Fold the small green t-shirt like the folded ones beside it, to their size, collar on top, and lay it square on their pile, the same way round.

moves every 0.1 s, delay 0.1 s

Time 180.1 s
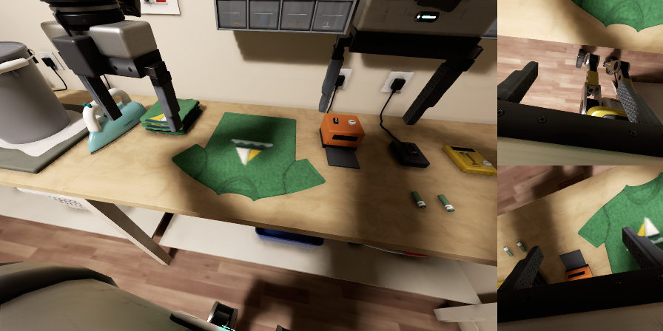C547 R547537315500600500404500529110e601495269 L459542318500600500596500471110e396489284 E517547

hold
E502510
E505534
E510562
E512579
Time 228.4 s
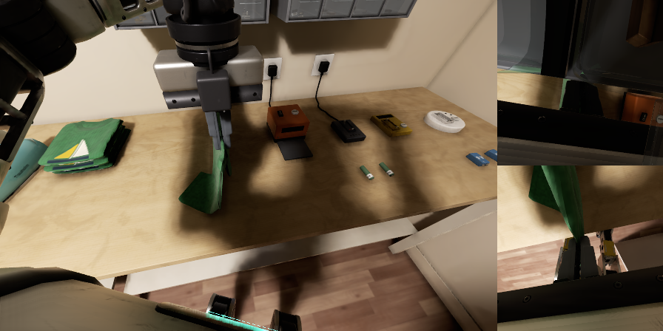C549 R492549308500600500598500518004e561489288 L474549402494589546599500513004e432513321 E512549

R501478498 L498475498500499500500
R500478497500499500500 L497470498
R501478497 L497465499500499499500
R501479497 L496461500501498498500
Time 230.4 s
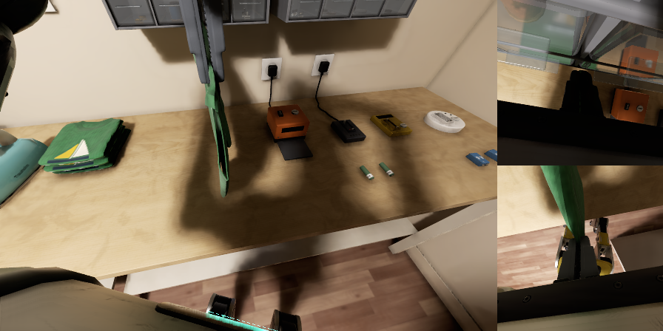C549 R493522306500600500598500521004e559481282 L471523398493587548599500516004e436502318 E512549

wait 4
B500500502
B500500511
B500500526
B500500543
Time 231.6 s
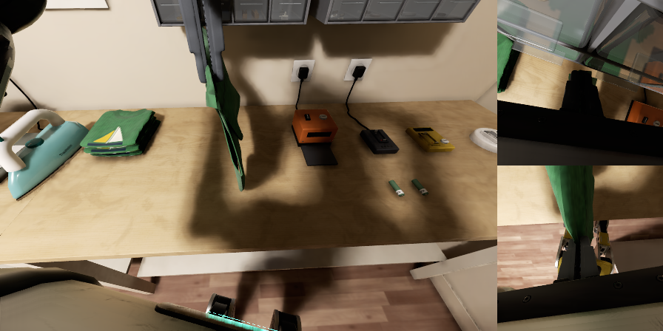C549 R492522306500600500598500521004e560481282 L471522398492587548599499517004e436502318 E512549

B500499562
B500500553
B500500541
L501500500 B500500526
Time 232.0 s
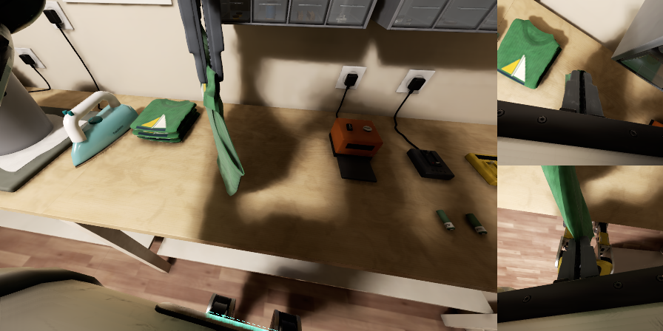C549 R492522305500600500598500521004e559481282 L471522398492587548599500516004e435501318 E512549

R502500500
R502500500 L504500500
hold
hold
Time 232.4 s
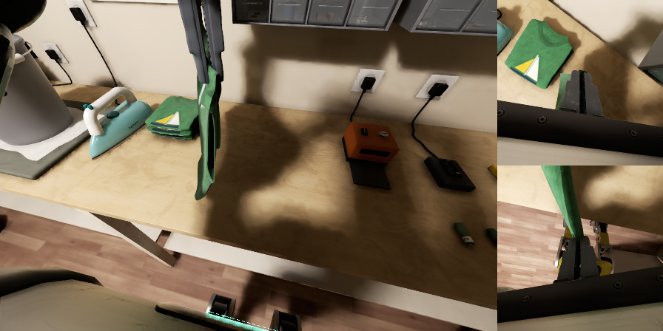C549 R492522305500600500598500521004e559481282 L472522398492587548599500516004e436501318 E512549

hold
L500500500
hold
hold
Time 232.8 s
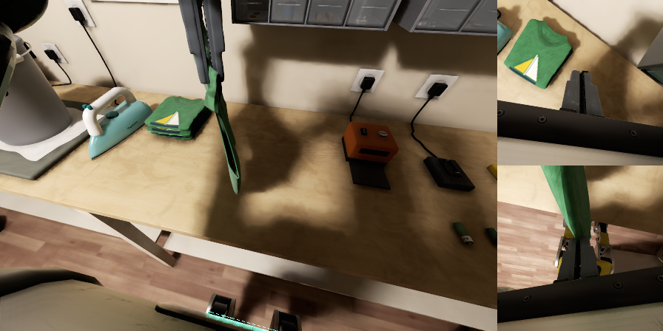C549 R492522305500600500598500521004e559481282 L472522398492587548599500516004e436501318 E512549

hold
hold
hold
hold
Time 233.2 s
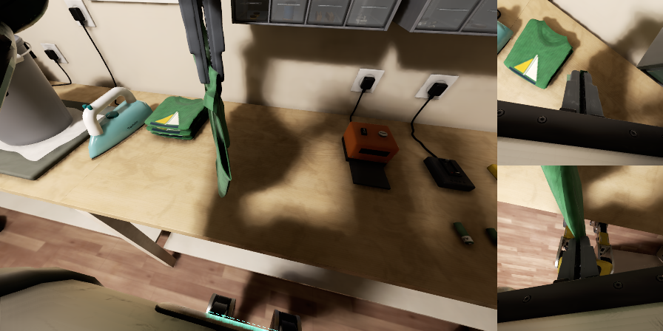C549 R492522305500600500598500521004e559481282 L472522398492587548599500516004e436501318 E512549

hold
hold
hold
hold
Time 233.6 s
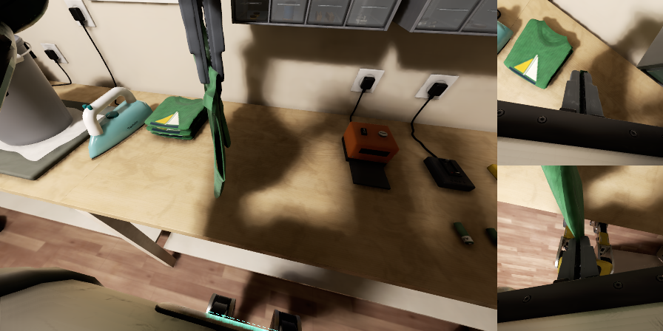C549 R492522305500600500598500521004e559481282 L472522398492587548599500516004e436501318 E512549

hold
hold
hold
hold
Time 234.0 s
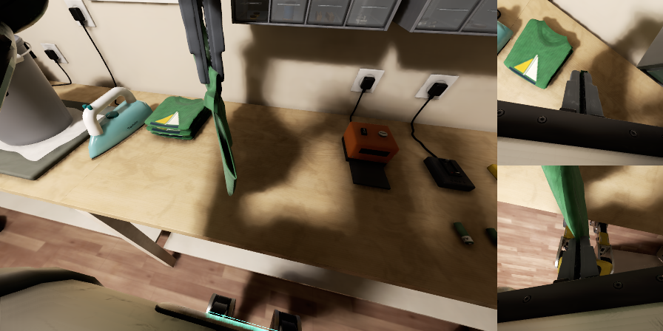C549 R492522305500600500598500521004e559481282 L472522398492587548599500516004e436501318 E512549

hold
hold
hold
hold
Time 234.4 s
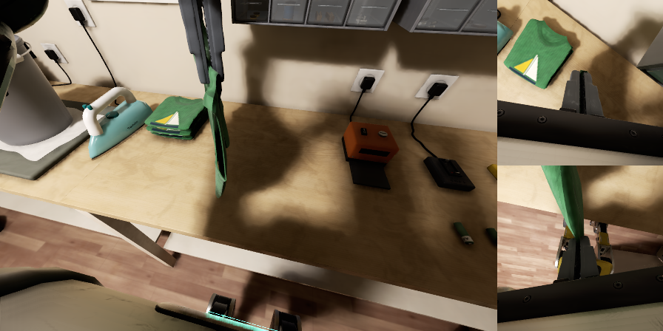C549 R492522305500600500598500521004e559481282 L472522398492587548599500516004e436501318 E512549

hold
hold
hold
hold
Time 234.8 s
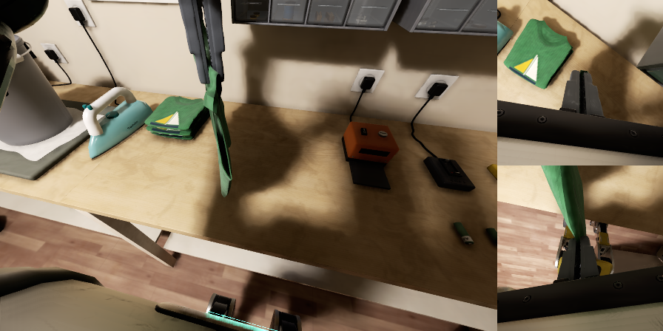C549 R492522305500600500598500521004e559481282 L472522398492587548599500516004e436501318 E512549

hold
hold
hold
hold
